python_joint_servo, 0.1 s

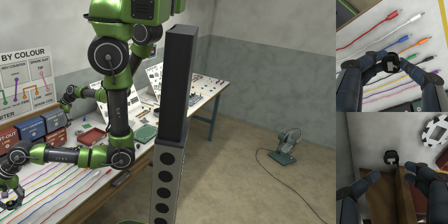R joints 17 19 62 31 -49 155, 622 -305 71, 0 28 -96, -100 0 0, 43, tips 0 -30 145, 12 30 147, -12 30 147. L joints 19 -11 109 -13 -59 -160, 429 363 122, 0 0 -100, 81 59 0, 15, tips 0 16 144, 12 -15 146, -12 -15 145. Torso joints 774. Base. Camera -218 955 914, 12 -89 -45, -98 -18 9
right.servo_j([0.300, 0.334, 1.091, 0.544, -0.860, 2.703])
right.gripper.move(0.043)
right.move_thumb(0.000, -0.030, 0.145)
right.move_index(0.012, 0.030, 0.147)
right.move_middle(-0.012, 0.030, 0.147)
left.servo_j([0.331, -0.200, 1.895, -0.227, -1.029, -2.791])
left.gripper.move(0.015)
left.move_thumb(0.000, 0.016, 0.144)
left.move_index(0.012, -0.015, 0.146)
left.move_middle(-0.012, -0.015, 0.145)
torso.move(0.774)
base.move(0.000, 0.000, 0.000)

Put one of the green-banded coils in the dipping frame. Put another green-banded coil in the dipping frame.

right.servo_j([0.298, 0.360, 0.970, 0.589, -0.776, 2.637])
right.move_index(0.012, 0.030, 0.146)
right.move_middle(-0.012, 0.029, 0.146)
left.gripper.move(0.000)
left.move_thumb(0.000, 0.007, 0.141)
left.move_index(0.012, -0.008, 0.143)
left.move_middle(-0.012, -0.006, 0.142)
